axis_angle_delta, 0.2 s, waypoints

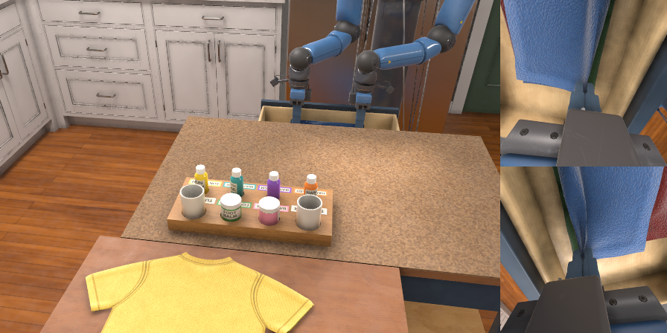R 351 -360 737, 10 0 -99, 99 0 10, 5. L 353 -137 737, 11 -1 -99, -99 0 -11, 4. Base. Camera 1828 -295 1541, -81 -13 -57, -15 99 -1

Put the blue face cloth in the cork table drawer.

right position: 0.0 0.0 0.0; rotation: -0.22 0.97 -0.02 0.2; gripper: 2.4
left position: 0.0 0.0 0.0; rotation: 0.65 -0.76 0.03 0.3; gripper: 2.4
